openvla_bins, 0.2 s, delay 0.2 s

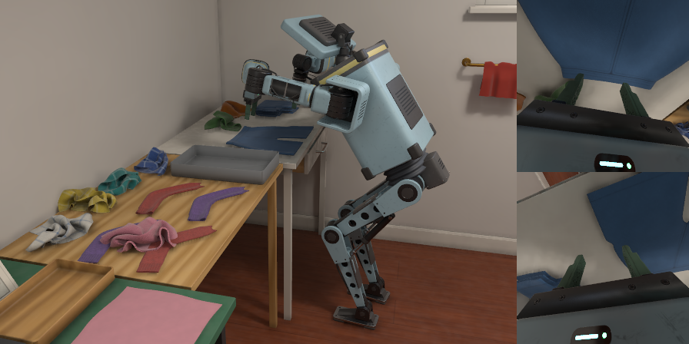R 187 -332 2511, -10 91 40, -36 35 -87, 68. L -38 -267 2396, -15 90 40, -34 33 -88, 67. Base. Camera 1489, -2 -93 -36

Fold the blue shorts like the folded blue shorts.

141 144 122 126 128 119 134 125 130 151 131 123 131 135 128 128 128
